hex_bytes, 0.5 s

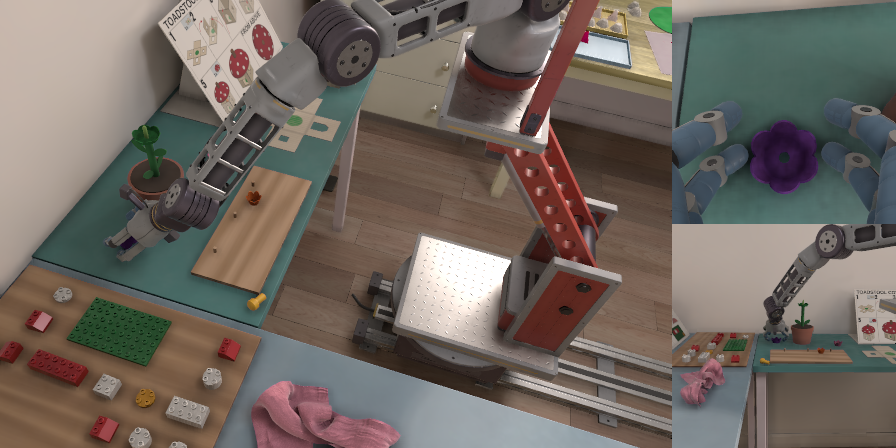R -364 907 719, -66 71 26, 36 -1 93, 58, tips 18 -37 147, 18 37 147, -18 37 147, -18 -37 146. Camera 938, 6 76 65, 100 -8 0

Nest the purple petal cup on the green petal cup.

800800800800800800A4180084D7FF8007CB7FF8007BD7FF8008357FF
